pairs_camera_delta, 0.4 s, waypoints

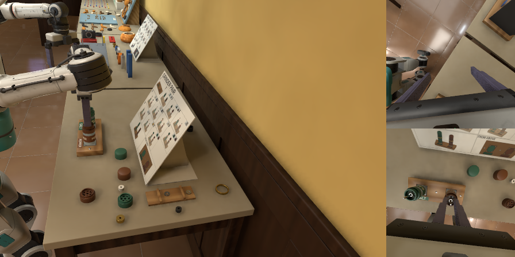R -401 -28 1080, -11 85 51, 29 52 -80, 22. L -603 -286 1346, -11 86 51, 51 -39 77, 128. Base. Camera 693, 11 -85 -51

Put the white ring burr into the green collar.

R: position x=+7 y=-48 z=-28 | base forward=+0 left=+0 turn_left=+0.0
